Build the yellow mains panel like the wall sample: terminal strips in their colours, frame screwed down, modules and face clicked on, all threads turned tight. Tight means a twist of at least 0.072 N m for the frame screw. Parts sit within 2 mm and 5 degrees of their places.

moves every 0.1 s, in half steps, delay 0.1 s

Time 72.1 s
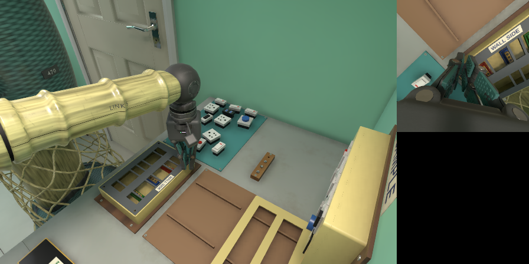C540 R489622367500600497400501503008e404540287

R498504501499518502500
hold
hold
R498504499500504500510
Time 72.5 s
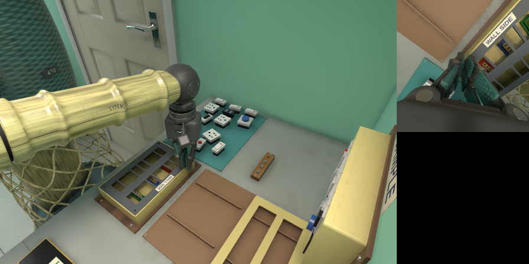C540 R488622367499600498402500522007e404540287

R498504499500502500509
hold
R499506502498502501497
hold
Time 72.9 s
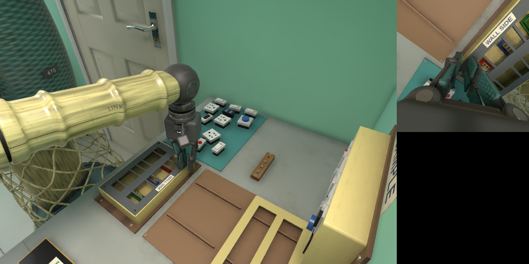C540 R488622367500600498403500522015e403540286

hold
R499504502500492500500
R504500501500472500500
R508498500500448500500e503502503
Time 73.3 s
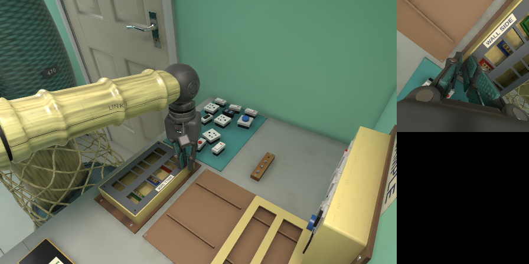C540 R488622367500600498402500518014e404540287

R512498501500424500500e505506503
R512500503500414500500e505504503
R511502505498424499500e505502503
R507506504498446499485e509506506
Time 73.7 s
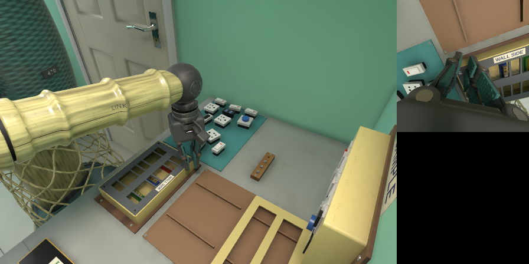C540 R490622367501600498404500470015e404540287

R504506501500472500500
hold
R500504500500500500500
R500504500500508500500
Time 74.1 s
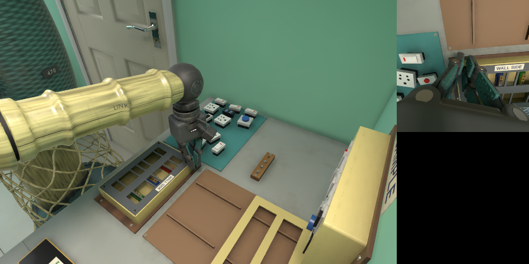C540 R491622368502600498415500447008e405541287

R497504497500528500500
R493504496498552499500e497502497
R488504497498578499500e497504497
R486504498500590500500e498498499
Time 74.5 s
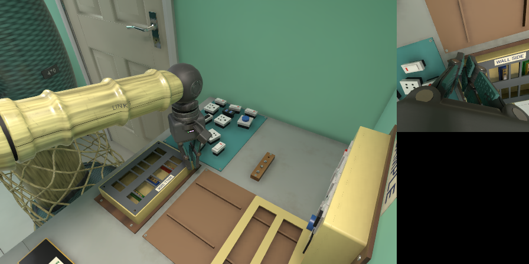C540 R490622367501600497404500471008e405541287

R487504501500580500500e498496499
R491504502500558500500e500502500
R496504501499534502500e500500500
hold
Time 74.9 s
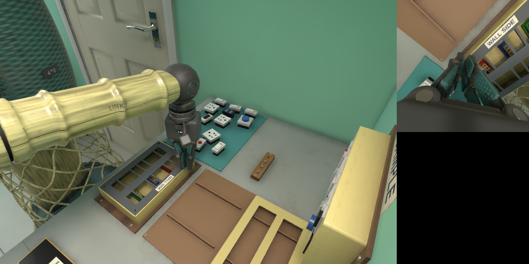C540 R488622367500600497401501517007e404540287

hold
hold
R498504499500502500510
hold
